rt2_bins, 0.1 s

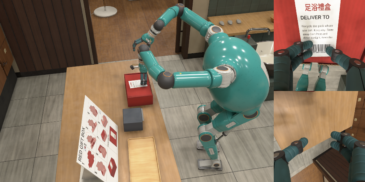R 608 -133 184, 60 10 -79, 78 16 61, 47, tips 0 -33 145, 12 31 146, -12 31 146. L 553 92 94, 5 2 -100, 25 -97 -1, 26, tips 0 22 145, 12 -21 146, -12 -22 146. Base. Camera 367 1484 1218, 12 -75 -65, -99 -13 -4

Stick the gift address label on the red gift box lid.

0 128 128 128 128 128 128 160 128 128 128 128 128 128 128 128 128 127 129 138 128 128 128 200 128 129 128 128 128 128 128 128 128 128 128 128
